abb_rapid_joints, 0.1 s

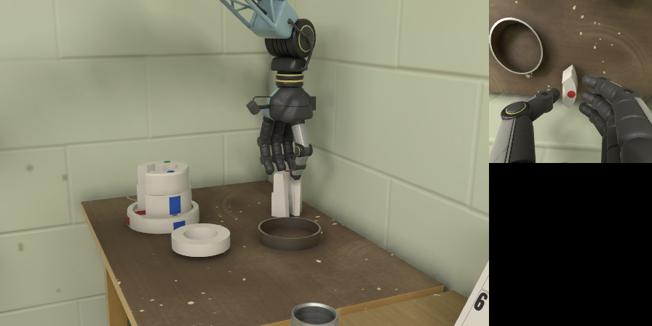R joints 22 64 21 61 -22 58 -67, 912 -180 893, 0 0 -100, 40 92 0, 38, tips 0 -32 176, 30 29 178, 0 29 178, -30 29 178. Torso joints 558. Camera -85 -903 1206, 74 63 -24, 65 -76 0
MoveAbsJ [22.0,64.2,21.1,61.1,-22.4,58.1,-66.6], vmax, fine, tool0;
g_MoveTo 37.9;
Set_thumb [0.0,-31.8,175.9];
Set_index [30.3,29.3,178.1];
Set_middle [0.0,29.4,178.2];
Set_ring [-30.3,29.2,178.2];
Set_torso [557.9];

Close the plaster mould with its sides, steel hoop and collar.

MoveAbsJ [21.9,65.4,20.7,61.1,-22.6,56.9,-66.5], vmax, fine, tool0;
g_MoveTo 28.3;
Set_thumb [0.0,-27.0,176.0];
Set_index [30.3,24.4,178.1];
Set_middle [0.0,24.6,178.2];
Set_ring [-30.3,24.3,178.2];
